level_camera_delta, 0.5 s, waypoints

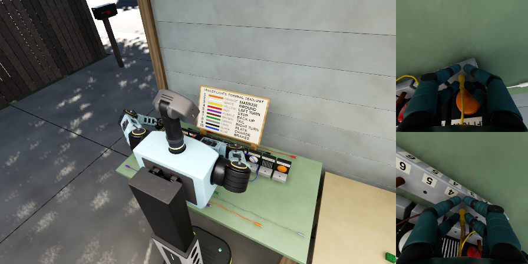R -73 1100 956, 2 98 19, -100 4 -6, 4, tips 19 -10 131, 19 10 131, -19 11 131, -19 -11 131. L -316 1101 1193, 25 94 22, -60 -3 80, 4, tips 19 10 131, 19 -10 131, -19 -11 131, -19 11 131. Base. Camera 1154, -6 66 75, 100 9 0

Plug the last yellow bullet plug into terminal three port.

R500507499498500500499t500502500i500498501m500473484r500526485 L500503500500500501498t500498500i500503500m500527485r500474485 B500500500
